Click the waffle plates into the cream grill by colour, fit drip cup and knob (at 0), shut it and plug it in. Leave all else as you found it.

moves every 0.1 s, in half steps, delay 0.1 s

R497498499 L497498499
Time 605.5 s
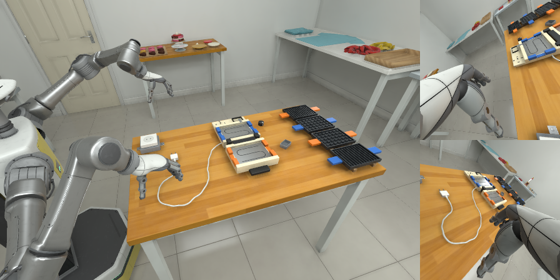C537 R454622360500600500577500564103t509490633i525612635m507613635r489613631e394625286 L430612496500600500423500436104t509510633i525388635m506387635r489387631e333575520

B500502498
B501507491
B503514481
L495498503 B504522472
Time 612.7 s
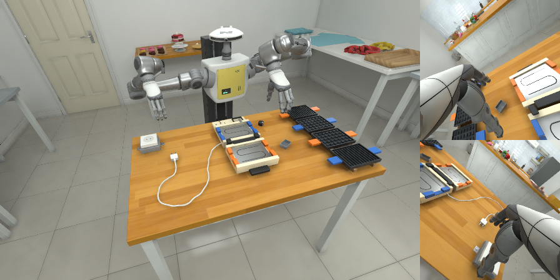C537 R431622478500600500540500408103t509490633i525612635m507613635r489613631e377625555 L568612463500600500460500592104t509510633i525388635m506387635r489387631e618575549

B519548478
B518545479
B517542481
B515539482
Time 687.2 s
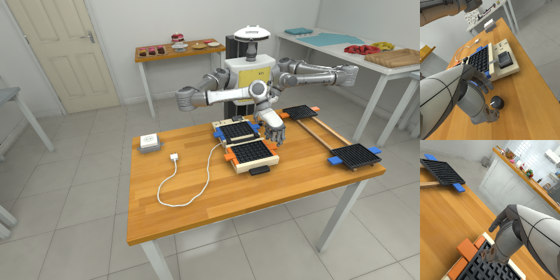C537 R563640432500600499552499415029t513519634i517582635m507547580r489543571e466608482 L565657504500600500584500554049t513482634i525416635m507417635r489457572e673605521

L501522502t502490500i500509500m500509500
Lt502489500i500511500m500511500
Lt501491500i500511500m500511500
Lt501491500i500510500m500510500
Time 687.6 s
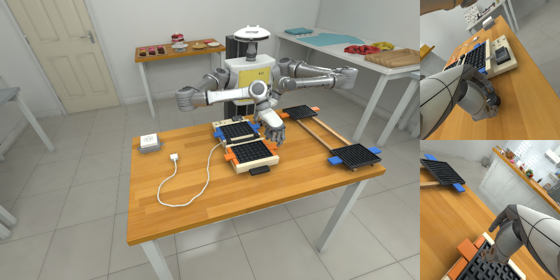C537 R563640432500600499552499415029t513519634i517582635m507547580r489543571e466608482 L565661504500600500584500554028t515471634i526427635m507427635r489457572e673608521

Lt500498499i500501499m500501499r500500499
L501500502t501486496i499504498m500504497r500500497
Lt502476491i498509496m500508495
Lt503473490i498512496m499511495r500500497
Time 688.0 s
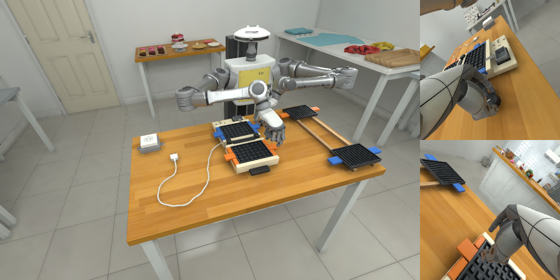C537 R563640432500600499552499415029t513519634i517582635m507547580r489543571e466608482 L565661504500600500584500554025t515470634i526429635m507429635r489456570e673608521

Lt502474491i498515496m499513495r500500497
Lt502475492m499514495r500500497
Lt502476492r500500497
Lt502475491m500513495r500500497
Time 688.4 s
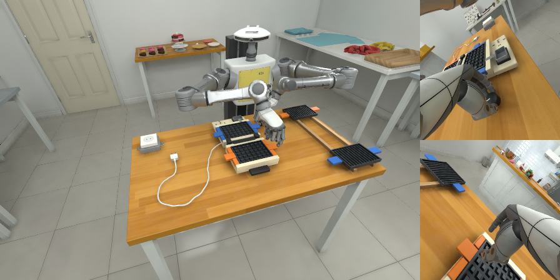C537 R563640432500600499552499415029t513519634i517582635m507547580r489543571e466608482 L565661504500600500584500554023t515469633i526429635m506430635r489456566e673608521

Lt502474491r500499497
Lt502474491r500499497
Lt502474491r500499497
L500492504t502474491r500499498
